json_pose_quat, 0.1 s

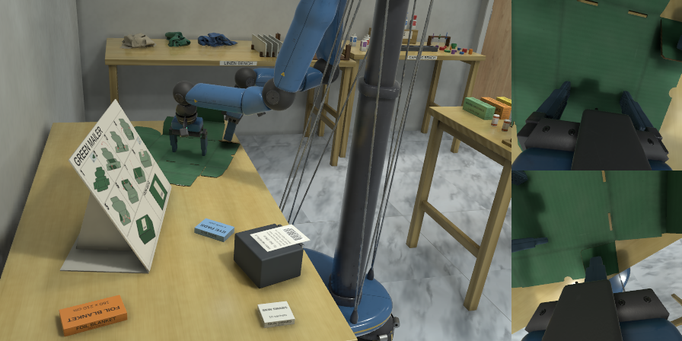R 365 -59 41, 23 0 -97, -1 -100 0, 0. L 480 44 18, 0 -27 -96, -100 1 0, 94. Base. Camera 55 1596 671, 11 -91 -41, -99 -15 6
{"right": {"position": [0.365, -0.059, 0.041], "rotation": [0.002, 0.993, -0.006, 0.114], "gripper": 0.000}, "left": {"position": [0.480, 0.044, 0.018], "rotation": [0.098, 0.696, -0.704, 0.097], "gripper": 0.094}, "base": [0.000, 0.000, 0.000]}

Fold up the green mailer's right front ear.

{"right": {"position": [0.368, -0.055, 0.031], "rotation": [-0.001, 0.994, -0.006, 0.113]}, "left": {"position": [0.484, 0.047, 0.025], "rotation": [0.096, 0.716, -0.684, 0.098], "gripper": 0.054}}
